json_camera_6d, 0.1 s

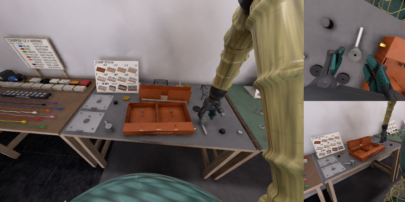R 373 104 773, 0 74 67, -100 1 -2, 64. Base. Head 13 43. Camera 693, 0 -74 -68
{"arm": {"position": [0.373, 0.104, 0.773], "rotation": [0.023, 0.672, -0.740, -1.000, 0.013, -0.020], "gripper": 0.064}, "base": [0.000, 0.000, 0.000], "head": [0.233, 0.744]}

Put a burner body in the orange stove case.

{"arm": {"position": [0.372, 0.111, 0.781], "rotation": [0.023, 0.678, -0.735, -1.000, 0.014, -0.019], "gripper": 0.064}, "base": [0.000, 0.000, 0.000], "head": [0.233, 0.744]}
